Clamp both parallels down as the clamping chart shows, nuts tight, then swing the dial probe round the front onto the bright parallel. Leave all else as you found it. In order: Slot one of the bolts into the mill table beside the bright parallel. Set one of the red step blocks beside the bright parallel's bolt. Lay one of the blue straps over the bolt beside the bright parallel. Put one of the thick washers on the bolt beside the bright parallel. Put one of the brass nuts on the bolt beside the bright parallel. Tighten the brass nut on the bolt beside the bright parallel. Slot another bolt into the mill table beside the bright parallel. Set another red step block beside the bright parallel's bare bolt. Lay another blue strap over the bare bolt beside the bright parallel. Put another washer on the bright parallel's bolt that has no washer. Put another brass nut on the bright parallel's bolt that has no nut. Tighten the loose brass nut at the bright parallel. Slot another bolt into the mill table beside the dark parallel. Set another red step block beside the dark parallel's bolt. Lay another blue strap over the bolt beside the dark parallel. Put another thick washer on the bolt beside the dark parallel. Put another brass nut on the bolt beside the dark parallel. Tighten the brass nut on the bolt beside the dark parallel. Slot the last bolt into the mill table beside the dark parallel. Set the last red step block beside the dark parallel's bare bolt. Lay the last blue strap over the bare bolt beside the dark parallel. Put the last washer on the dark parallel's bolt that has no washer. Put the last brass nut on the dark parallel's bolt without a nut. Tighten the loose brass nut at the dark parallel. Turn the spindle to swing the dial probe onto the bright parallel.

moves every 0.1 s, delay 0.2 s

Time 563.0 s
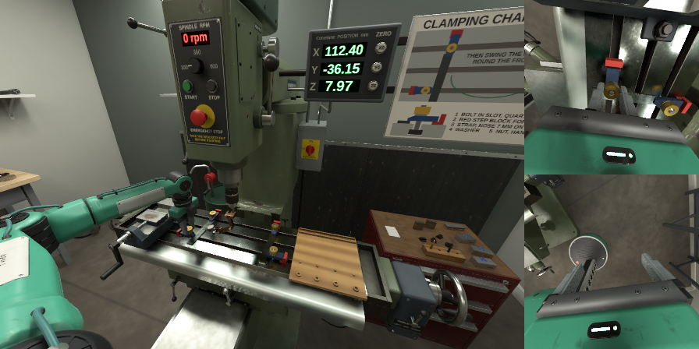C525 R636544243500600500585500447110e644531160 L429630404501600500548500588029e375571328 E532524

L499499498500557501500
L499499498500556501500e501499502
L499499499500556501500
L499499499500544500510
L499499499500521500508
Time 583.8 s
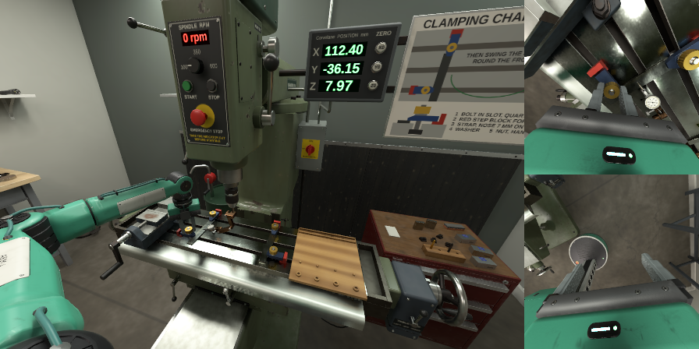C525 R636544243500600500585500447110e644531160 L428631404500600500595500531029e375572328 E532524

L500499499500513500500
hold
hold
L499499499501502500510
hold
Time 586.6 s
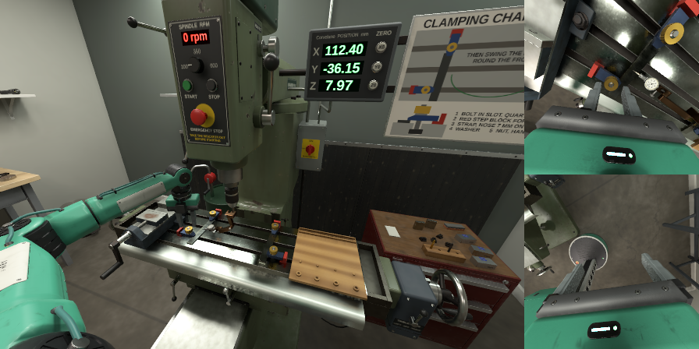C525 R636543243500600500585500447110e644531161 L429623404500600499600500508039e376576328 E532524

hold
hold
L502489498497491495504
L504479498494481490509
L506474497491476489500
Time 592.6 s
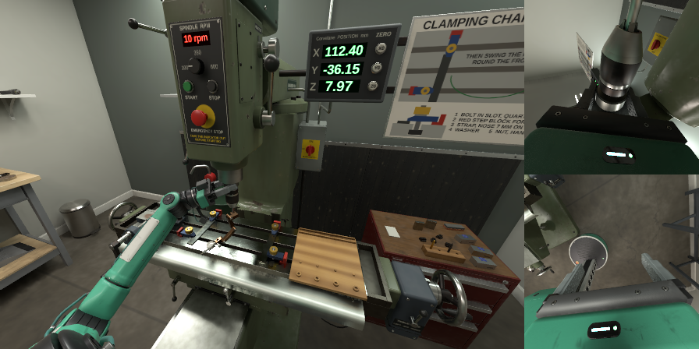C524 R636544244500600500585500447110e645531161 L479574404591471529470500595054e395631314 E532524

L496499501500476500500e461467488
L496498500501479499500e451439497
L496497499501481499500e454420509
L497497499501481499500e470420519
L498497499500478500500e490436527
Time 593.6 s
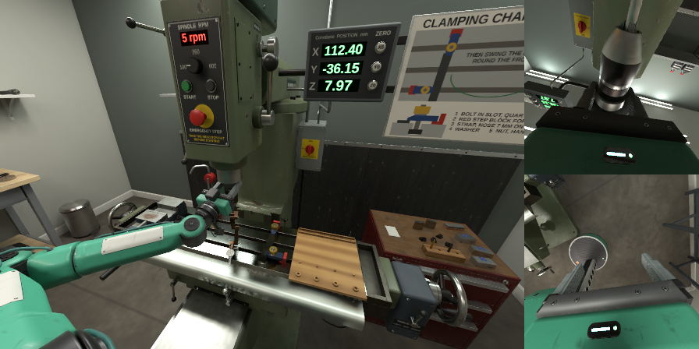C525 R636544243500600500585500447110e644531160 L476574405537471588408500538054e370588317 E532524

L496497498501475499500e548561516
L497497498501475499500
L497497497501477499500
L497497497501479499500
L497497497501481499500
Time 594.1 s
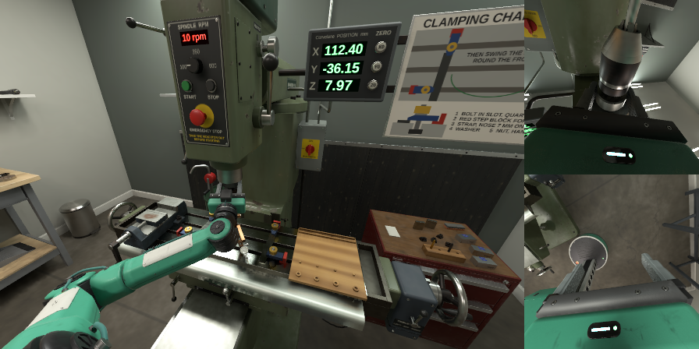C525 R636544243500600500585500447110e644531160 L474574405489471595401499489054e396619327 E532524

L498497497501482499500
L498497497501484499500
L499497497501486499500
L499497496501487499500
L499497496501487499500
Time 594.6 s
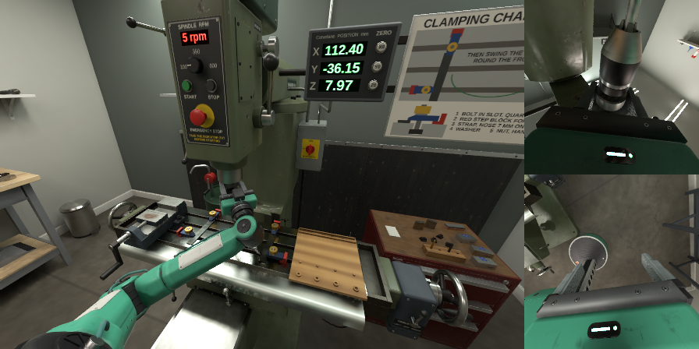C525 R636544243500600500585500447110e644531160 L473574405459471586410498456054e415628333 E532524

L499497496501487499500
L500497496501488499500e528507504
L500497496501488499500e531512500
L500497496501488499500e534514497
L500497496501488499500e534514496
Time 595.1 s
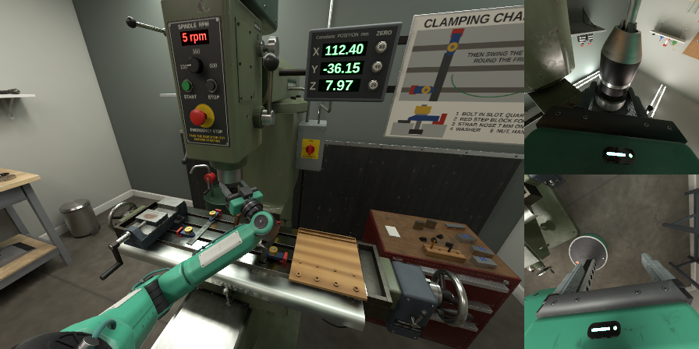C525 R636544243500600500585500447110e644531160 L472574404439471573424498436054e429632335 E532524

L500497496501489499500e533512495
L500497496501491499500e528509496
L501497496501493499500e522506497
L501497497501496499500e515504498
hold
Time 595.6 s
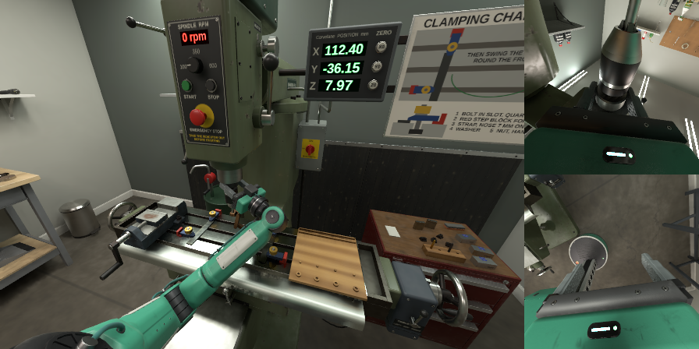C525 R636544243500600500585500447110e644531160 L472574404426471560438499422054e443637332 E532524

hold
L500498498500500500500
hold
hold
hold
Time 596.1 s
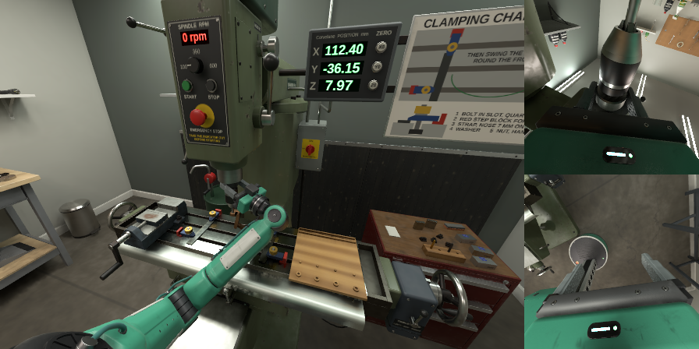C525 R636544243500600500585500447110e644531160 L472574404425471559439499421054e444638332 E532524

L499499498
hold
hold
hold
L500499498500500500527
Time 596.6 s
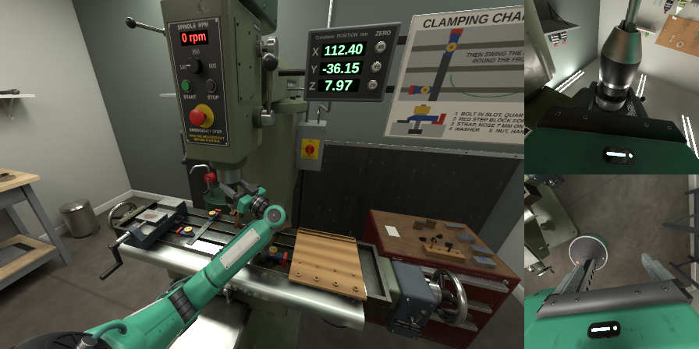C525 R636544243500600500585500447110e644531160 L471574404425471559439499421054e444638332 E532524

hold
hold
hold
hold
L503500497
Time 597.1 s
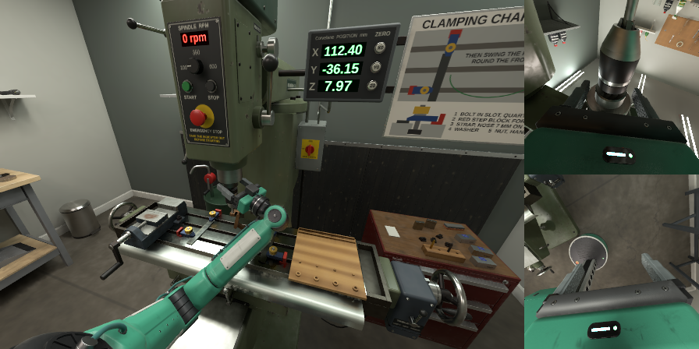C524 R636544243500600500585500447110e644531161 L472574404425471559439499421081e444638333 E532524

L508501492501501499500e514507493
L514503487e526514485
L520504483e534518480
L524503480e531513483
L525502479
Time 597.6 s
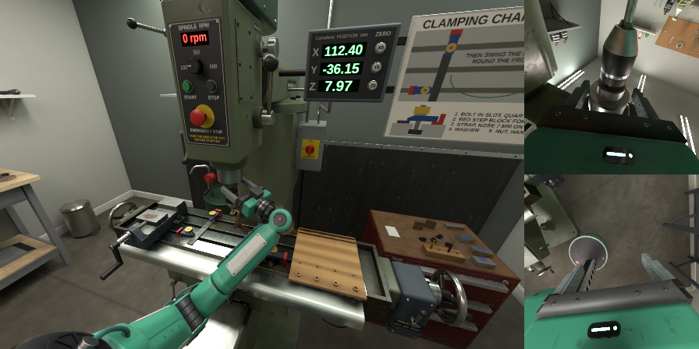C524 R636544243500600500585500447110e644531160 L477575400425471559438500421081e450641329 E532524

L523499480
L521498481e529507486
L517496485e528506485
L512497489
L505497494
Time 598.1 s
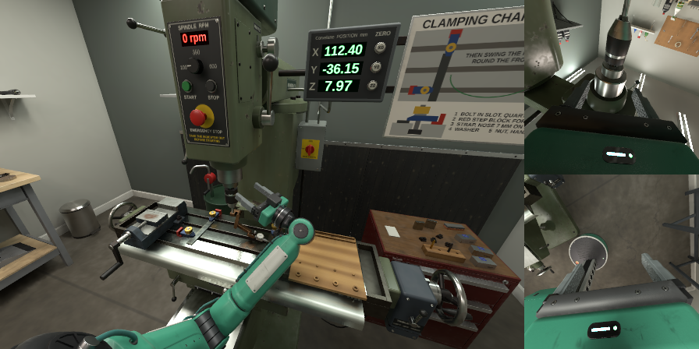C524 R636544243500600500585500447110e644531160 L490575390425471559438500422081e465646322 E532524

L500499498
hold
hold
hold
hold
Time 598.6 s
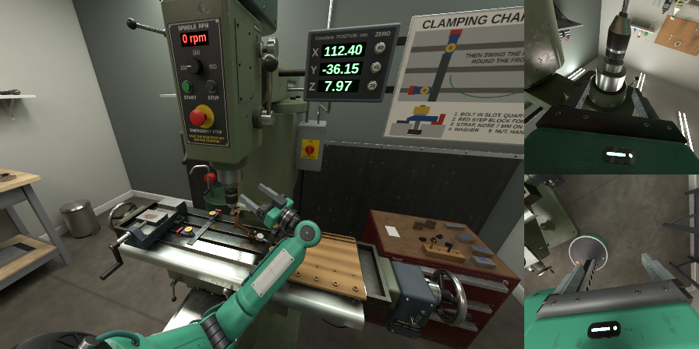C524 R636544243500600500585500447110e644531161 L493575388425471559438500421081e469647320 E532524

L498500500
hold
L497500500
hold
hold
hold
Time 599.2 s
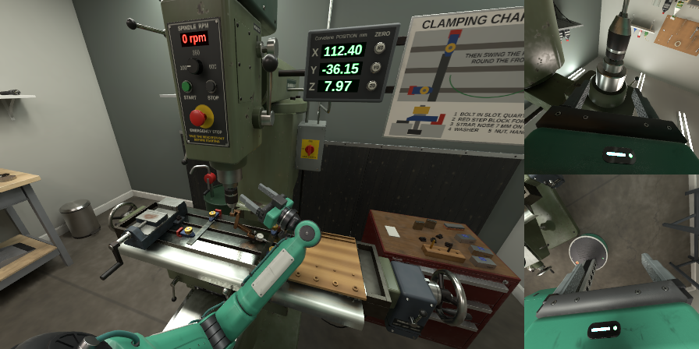C524 R636544243500600500585500447110e644531161 L492575388425471559438500421081e469647320 E532524

hold
hold
hold
hold
hold
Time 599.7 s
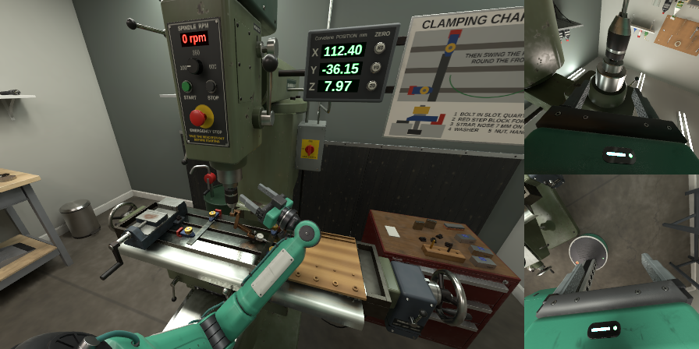C524 R636544243500600500585500447110e644531161 L492575388425471559438500421081e469647320 E532524

hold
hold
hold
hold
hold
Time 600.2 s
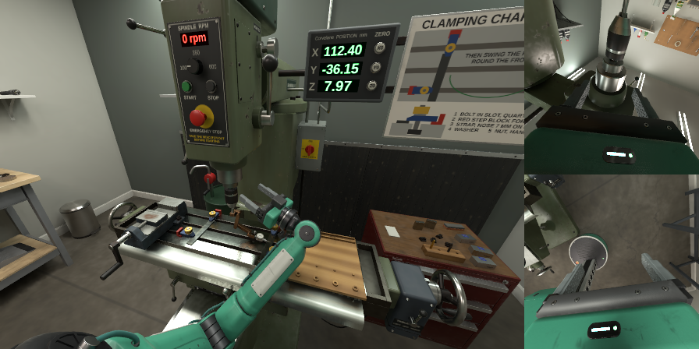C524 R636544243500600500585500447110e644531161 L492575388425471559438500421081e469647320 E532524

done
